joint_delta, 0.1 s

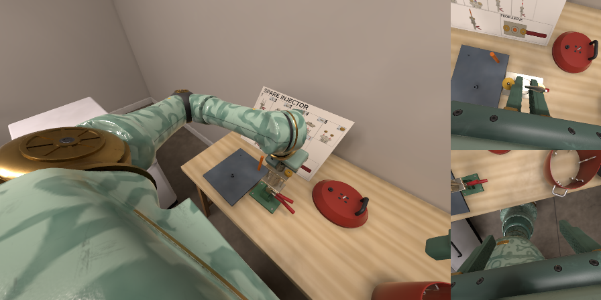R joints 145 42 -105 129 161 -101 111, 305 -149 429, -1 0 -100, 0 -100 0, 110. L joints 74 39 -73 132 91 -124 -56, 441 131 257, 51 -2 -86, -4 -100 0, 13. Torso joints 348. Base. Camera 118 56 622, 47 47 -75, 71 -70 0

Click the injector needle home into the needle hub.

R501500500500501500500500 L506499500497511498501487 B500500500
